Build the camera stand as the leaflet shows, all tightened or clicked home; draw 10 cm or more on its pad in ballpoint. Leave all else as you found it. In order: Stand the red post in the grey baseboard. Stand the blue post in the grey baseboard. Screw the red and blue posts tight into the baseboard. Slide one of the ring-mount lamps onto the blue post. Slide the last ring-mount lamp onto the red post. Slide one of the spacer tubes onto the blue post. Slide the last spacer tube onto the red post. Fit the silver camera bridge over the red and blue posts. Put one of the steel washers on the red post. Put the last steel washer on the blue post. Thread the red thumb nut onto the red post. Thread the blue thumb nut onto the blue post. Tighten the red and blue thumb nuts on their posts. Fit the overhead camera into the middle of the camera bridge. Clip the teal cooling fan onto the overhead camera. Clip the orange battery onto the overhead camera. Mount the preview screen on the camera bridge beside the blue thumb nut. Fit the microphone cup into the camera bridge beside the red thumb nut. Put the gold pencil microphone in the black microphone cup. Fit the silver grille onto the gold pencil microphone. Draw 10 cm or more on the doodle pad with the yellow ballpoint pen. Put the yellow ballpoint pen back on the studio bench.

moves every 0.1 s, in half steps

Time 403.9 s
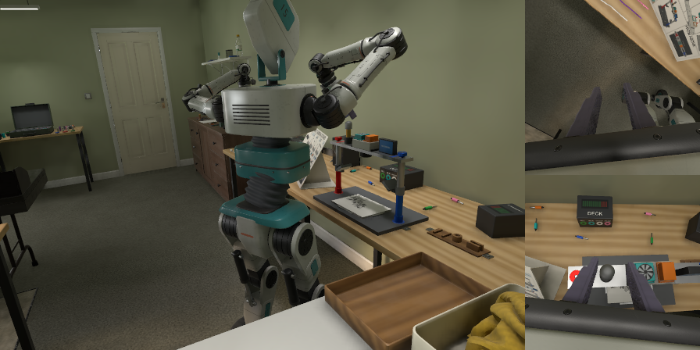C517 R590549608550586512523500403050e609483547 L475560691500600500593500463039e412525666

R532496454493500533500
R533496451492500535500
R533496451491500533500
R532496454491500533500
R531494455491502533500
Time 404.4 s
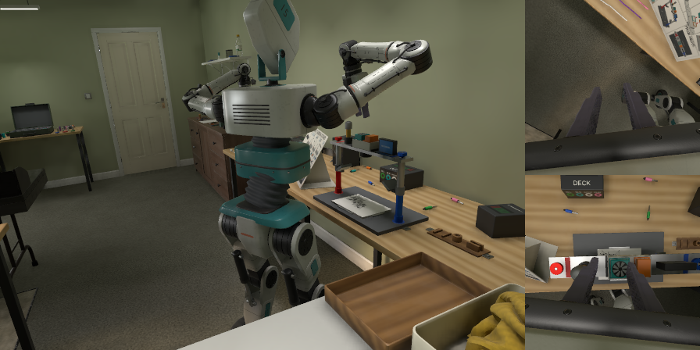C517 R599548595520598505523500403050e620496526 L475560690500600500593500463039e412525666

R528494458492502532500
R522496467494500525500
R515498478495500517500
R507498489
Re498494497
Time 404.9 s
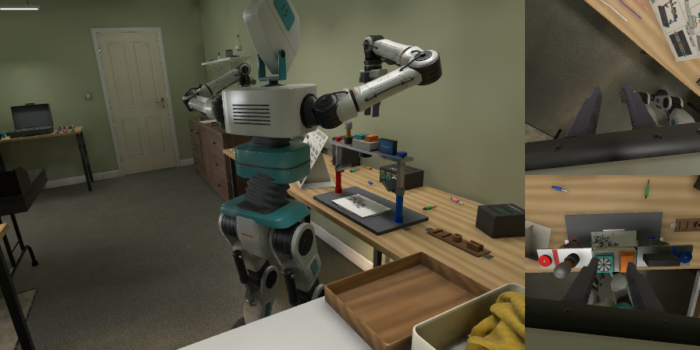C517 R605546588499600500523500403050e622503518 L475560690500600500593500463039e412525666

hold
hold
hold
B498500505
B496500513
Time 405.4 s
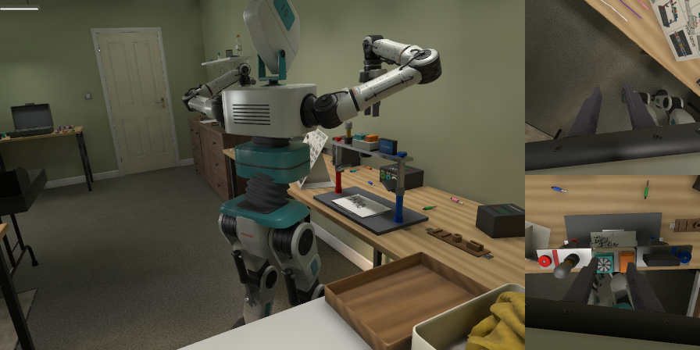C517 R604546588500600500523500403050e622502518 L475560690500600500593500464039e411525666

B492500523
L497500500 B489500532
R498500501 B486499541
B483499549
B481499557
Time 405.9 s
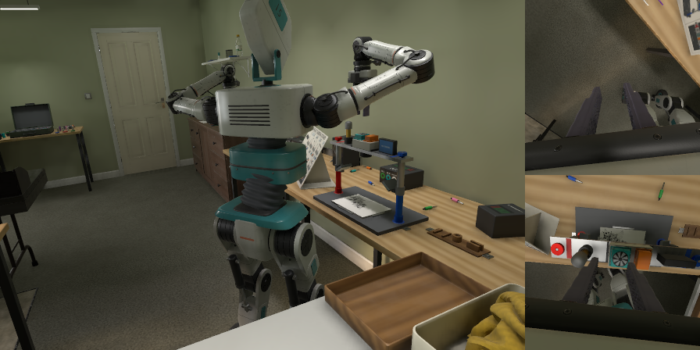C517 R595546597500600500536500407050e622502530 L453560681500600500597500477039e394525648

L497500499 B479499563
R498500501500498500500 L497500499 B477499568
B475498573
B474498576
B474498579
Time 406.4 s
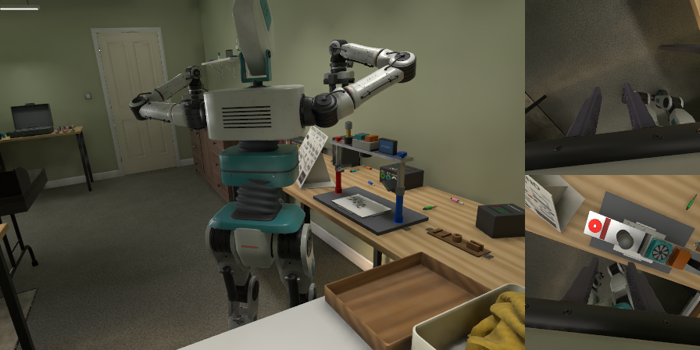C517 R574546611500600500560500420050e618502554 L415560654500600500600500503039e366525606

B473498580
B473498580
B474498578
B474498576
B475498573
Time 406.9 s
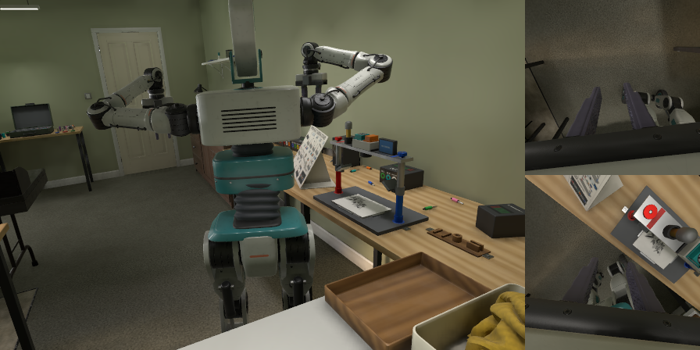C517 R547546619500600500581500442050e605502578 L382560612500600500594499533039e350525552

B477499569
B479499563
B481499557
R502500500 B483499549
B486499541
